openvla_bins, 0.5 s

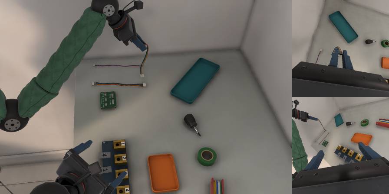R -107 163 805, 41 -25 88, 75 64 -17, 110. L -13 -187 1136, 56 50 66, 13 73 -67, 14. Camera 1715, 1 -67 -74

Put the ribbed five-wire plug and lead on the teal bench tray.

128 128 129 128 128 128 255 208 112 142 129 129 125 0
